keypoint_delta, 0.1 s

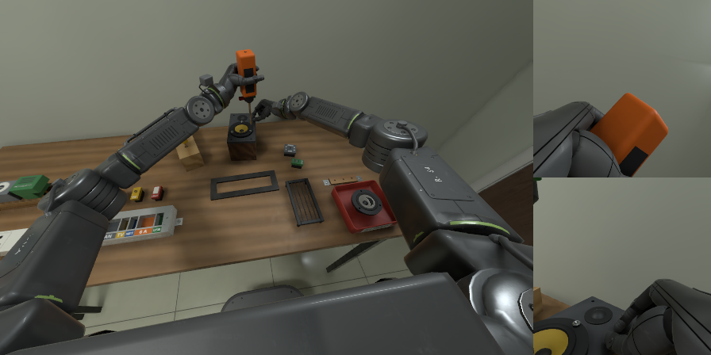R -46 413 596, -69 72 -5, -32 -24 92, 0, tips 18 32 103, 13 51 106, 5 37 61, -8 34 54, -18 33 49. L -26 219 535, 97 -7 22, 23 21 -95, 25, tips 19 -3 104, 17 -44 99, 4 -38 92, -9 -36 91, -24 -43 90. Base. Camera 523, 0 80 60, 100 0 0

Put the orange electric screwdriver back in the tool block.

R513479501501502496499500505t495494501i500501499m500500501r500500501l500500501 L499493501497497515504503486t494493501i500515492m502509490r502511490l507509495 B500500500
